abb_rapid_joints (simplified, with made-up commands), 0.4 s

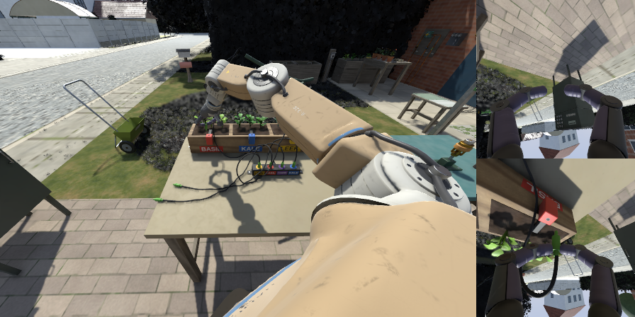R joints 105 27 -126 34 -47 21 32, 670 -444 994, 56 -4 -83, 16 98 6, 8, tips 0 -12 130, 0 13 131. L joints 47 122 -60 123 -36 4 9, 307 566 991, 57 3 -82, 7 99 8, 25, tips 0 21 130, 0 -20 130. Torso joints 484. Base. Head -46 40. Camera 81 -60 1363, 53 -55 -64, -72 -70 0
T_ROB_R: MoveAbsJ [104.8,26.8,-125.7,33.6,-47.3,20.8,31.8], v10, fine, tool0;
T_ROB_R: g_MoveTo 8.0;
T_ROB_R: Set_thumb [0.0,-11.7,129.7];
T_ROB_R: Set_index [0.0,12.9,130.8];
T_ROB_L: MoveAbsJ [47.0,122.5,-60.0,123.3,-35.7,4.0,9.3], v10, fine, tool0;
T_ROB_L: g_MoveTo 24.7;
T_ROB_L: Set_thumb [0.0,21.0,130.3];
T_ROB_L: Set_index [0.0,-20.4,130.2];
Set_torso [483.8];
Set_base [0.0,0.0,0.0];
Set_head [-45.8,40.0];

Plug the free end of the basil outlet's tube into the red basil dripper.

T_ROB_R: MoveAbsJ [100.3,25.8,-127.6,29.4,-41.8,21.3,28.8], v80, fine, tool0;
T_ROB_R: g_MoveTo 0.0;
T_ROB_R: Set_thumb [0.0,7.8,114.2];
T_ROB_R: Set_index [0.0,-18.6,104.3];
T_ROB_L: g_MoveTo 24.3;
T_ROB_L: Set_thumb [0.0,20.9,130.4];
T_ROB_L: Set_index [0.0,-21.1,131.1];
